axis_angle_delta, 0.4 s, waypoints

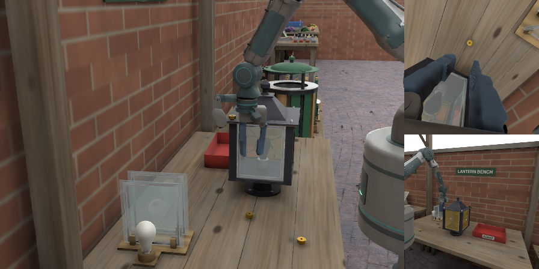R 524 -26 220, 1 0 -100, 93 36 1, 33. Base. Camera 166 1273 684, 35 -89 -29, -93 -36 -1

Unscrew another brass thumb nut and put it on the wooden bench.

position: 2.7 -4.3 10.0; rotation: 0.00 0.00 -1.00 48.5
base: 0.0 0.0 0.0
